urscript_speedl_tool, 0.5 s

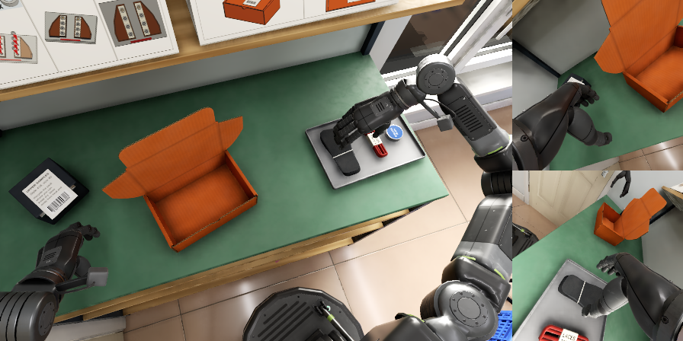R 285 690 383, -2 100 0, -95 -2 -32, 85, tips 15 -3 125, 21 97 126, 4 97 126, -13 97 121, -28 97 106. L -311 661 88, 11 99 4, 37 0 -93, 73, tips 15 -3 124, 21 -91 126, 4 -91 125, -12 -91 122, -28 -93 108. Base. Camera 1652, 3 92 39, 100 -3 0

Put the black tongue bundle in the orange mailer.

speedl(in_tool([0.001, -0.006, 0.131, 0.00, 0.00, 0.00]), a=5) # right
rq_move(29) # right
set_thumb([0.000, 0.000, 0.000]) # right
set_index([0.000, 0.000, 0.000]) # right
set_middle([0.000, 0.000, 0.000]) # right
set_ring([0.000, 0.000, 0.000]) # right
set_little([0.000, 0.000, 0.000]) # right
speedl(in_tool([0.000, 0.000, 0.000, 0.00, 0.00, 0.00]), a=5) # left
rq_move(61) # left
set_thumb([0.000, 0.000, 0.000]) # left
set_index([0.000, 0.000, 0.000]) # left
set_middle([0.000, 0.000, 0.000]) # left
set_ring([0.000, 0.000, 0.000]) # left
set_little([0.000, 0.000, 0.000]) # left
set_base([0.000, 0.000, 0.000])
